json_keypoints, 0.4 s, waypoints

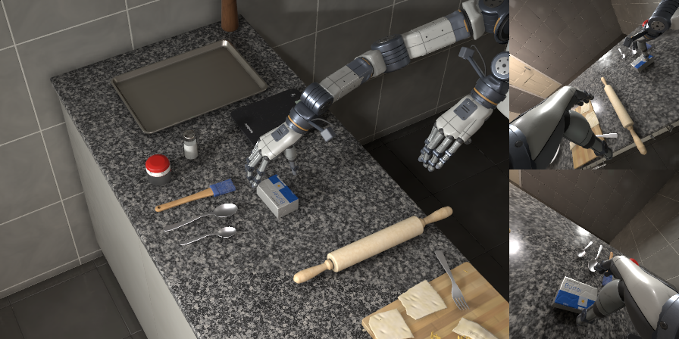R 679 -187 88, 9 8 -99, 99 -11 8, 95, tips 15 -8 124, 21 102 125, 4 102 125, -13 103 122, -28 101 104. L 411 80 285, 0 0 -100, -100 0 0, 96, tips 15 12 123, 21 -106 124, 4 -106 125, -13 -107 122, -28 -104 102. Camera 1319 889 1461, -32 -60 -73, -87 49 -1
{"right": {"points": [668.4, -196.6, 207.3, 621.4, -180.9, 83.6, 735.9, -193.8, 92.5], "thumb": [14.9, -8.4, 124.2], "index": [21.1, 102.4, 125.4], "middle": [4.0, 101.9, 125.3], "ring": [-12.5, 102.6, 121.7], "little": [-28.2, 101.3, 104.0]}, "left": {"points": [410.7, 80.5, 404.6, 352.6, 80.3, 284.7, 468.6, 80.5, 284.6], "thumb": [15.0, 12.0, 123.1], "index": [21.1, -105.6, 124.2], "middle": [4.0, -106.2, 125.3], "ring": [-12.6, -106.9, 121.5], "little": [-28.2, -104.3, 102.2]}}

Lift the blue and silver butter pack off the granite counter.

{"right": {"points": [667.5, -194.4, 166.3, 621.1, -176.1, 42.8, 735.3, -191.4, 51.7], "thumb": [15.0, -8.8, 124.4], "index": [21.1, 102.3, 125.5], "middle": [3.9, 101.7, 125.3], "ring": [-12.6, 102.7, 121.6], "little": [-28.2, 101.3, 104.2]}, "left": {"points": [410.6, 80.5, 404.5, 352.5, 80.3, 284.6, 468.5, 80.4, 284.5]}}
